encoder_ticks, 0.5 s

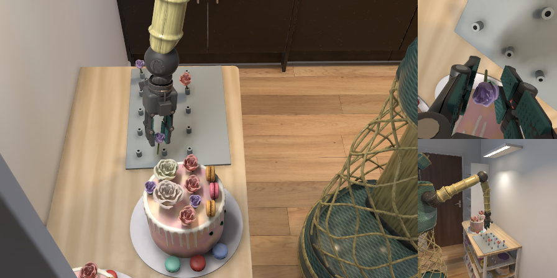R joints 129 36 -6 110 13 -6 -124, 665 -454 120, 26 19 -95, -95 24 -21, 31. Torso joints 802. Camera 1009 277 1169, -34 -49 -80, -82 58 0
3511,2460,1979,3294,2192,1985,640,31,802

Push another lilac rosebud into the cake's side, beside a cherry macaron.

3500,2710,2091,3469,1984,2281,565,31,803
